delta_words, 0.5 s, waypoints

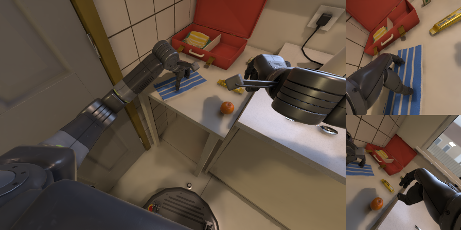R 222 298 325, 9 91 42, 20 -42 88, 20, tips 15 29 124, 23 64 125, 6 65 125, -10 40 66, -21 39 60. L 32 465 520, 1 100 1, -48 1 -88, 82, tips 14 1 125, 23 -95 126, 6 -96 125, -10 -40 65, -22 -39 59. Base. Head 19 50. Camera 1320, -2 82 57, 100 3 0

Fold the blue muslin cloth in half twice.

R right 1 tipaway 0 close 1t500500500i500500500m500500500r500500500l500500500 L left 2 down 2 near 1 ccw 12 close 8t501495500i500503500m500504500r500500495l501499495 B500500500 E500499
